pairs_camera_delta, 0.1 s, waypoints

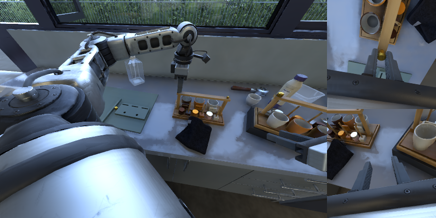R 377 88 358, -19 -16 97, 97 -16 16, 41. L 76 -96 503, 1 71 71, -22 69 -69, 17. Base. Head 48 45. Camera 439, 0 -71 -71

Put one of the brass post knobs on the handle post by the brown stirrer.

R: position x=+0 y=+0 z=+0 rotation rx=+0.2 ry=-0.1 rz=+0.0 | L: position x=+0 y=+6 z=+6 rotation rx=+0.1 ry=-0.5 rz=+0.4 grip=-9 | base forward=+0 left=+0 turn_left=+0.0 | head pan=-0.3 tilt=-0.3
